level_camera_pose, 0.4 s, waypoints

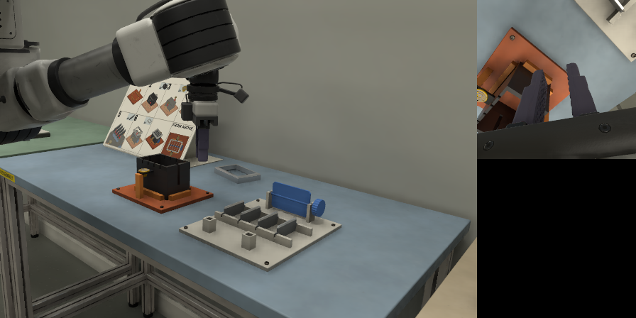R -72 219 892, 0 100 1, 25 1 -97, 24. Base. Camera 346, 1 25 97, 100 -4 0
R482555473500600501525501403024 B500500500

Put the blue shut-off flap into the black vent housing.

R507555467500600501479501402024
